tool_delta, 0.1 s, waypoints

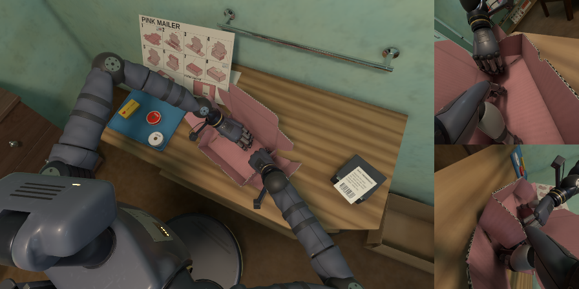R 68 924 344, 36 85 38, -75 2 66, 0, tips 15 39 125, 21 53 126, 4 53 124, -12 49 121, -28 50 109. L -45 931 441, 11 99 11, -84 3 54, 96, tips 14 13 121, 21 -101 126, 4 -107 125, -13 -107 122, -28 -104 102. Base. Camera 945, -11 90 42, 99 12 0

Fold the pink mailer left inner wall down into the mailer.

R506500516500502500500t502511496i499494498m500500500r501498499l500500500 L503502518499501501492t502495501i501510502m500499500r500501500l500501500 B500500500
